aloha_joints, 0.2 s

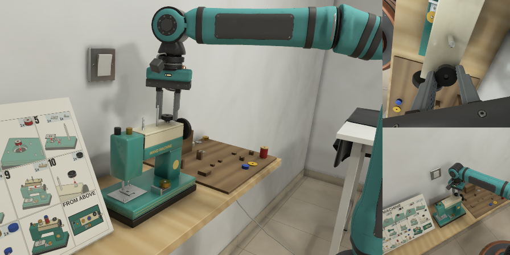R joints -27 -5 97 0 87 82, 547 253 209, 0 0 -100, 81 59 0, 31. Base. Camera -19 846 405, 61 -75 -27, -76 -65 7
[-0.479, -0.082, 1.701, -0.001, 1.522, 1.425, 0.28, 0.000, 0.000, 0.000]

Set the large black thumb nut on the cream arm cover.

[-0.479, -0.081, 1.702, 0.000, 1.521, 2.071, 0.17, 0.000, 0.000, 0.000]
